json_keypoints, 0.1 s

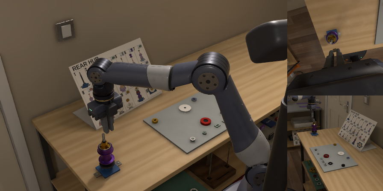R 484 308 212, 0 -1 -100, 9 -100 1, 11. Base. Camera -348 741 938, 69 -49 -54, -60 -80 -4
{"arm": {"points": [484.1, 308.8, 332.1, 482.3, 322.9, 212.0, 485.0, 292.3, 212.3]}, "base": [0.0, 0.0, 0.000]}

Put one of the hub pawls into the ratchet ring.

{"arm": {"points": [484.7, 316.7, 329.0, 483.5, 326.1, 208.9, 485.3, 306.2, 209.0]}, "base": [0.0, -0.1, 0.000]}
